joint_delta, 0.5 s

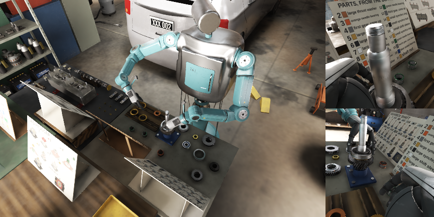R joints 27 62 -33 95 106 -63 -27, 403 -280 131, -34 36 -87, 72 69 0, 49, tips 15 3 124, 15 91 125, 6 43 74. L joints 34 18 -46 101 40 -59 39, 455 -34 123, -19 -51 -84, -93 36 0, 54, tips 15 1 125, 15 -92 126, 7 -45 63. Torso joints 348. Base. Camera 1075 396 1105, -54 -40 -74, -56 83 -4

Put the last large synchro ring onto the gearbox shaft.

R500500500500500500500501t500500500i500500500m500500500 L500500500500500498501510t500507500i500491500m500502507 B500500500
